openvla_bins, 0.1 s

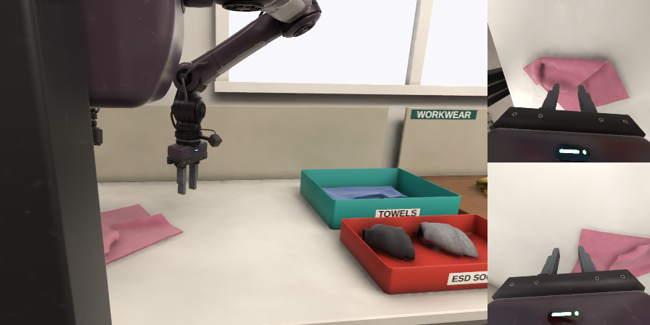R -152 66 840, -7 96 28, -47 21 -86, 36. L -397 31 766, 0 100 4, -3 -4 100, 36. Base. Camera 1210, 2 -97 -25

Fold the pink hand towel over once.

127 130 126 128 131 128 84 130 128 138 131 141 131 84 128 128 128
